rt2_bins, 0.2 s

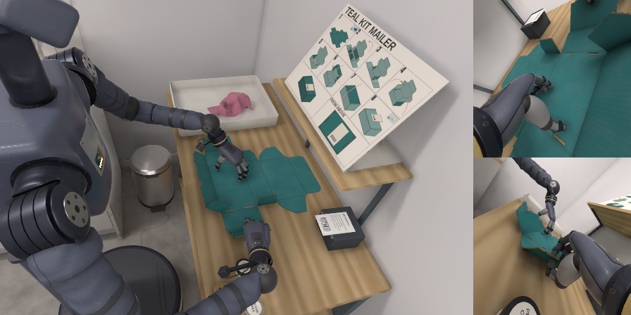R 504 -112 48, 20 51 -84, 10 84 54, 0, tips 17 37 106, 19 52 107, 6 46 64, -10 42 56, -22 42 51. L 511 163 16, -3 -5 -100, -77 64 -1, 82, tips 15 3 124, 21 -93 126, 4 -94 123, -12 -95 122, -28 -94 107. Base. Camera 258 -550 920, 24 64 -73, 96 -27 9

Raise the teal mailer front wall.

0 128 133 137 114 129 128 255 128 128 128 128 128 128 128 128 128 128 128 128 128 128 128 128 128 128 128 128 128 48 128 128 128 128 128 128 128 128 128 128 128 128 128 128 128 128 128 128
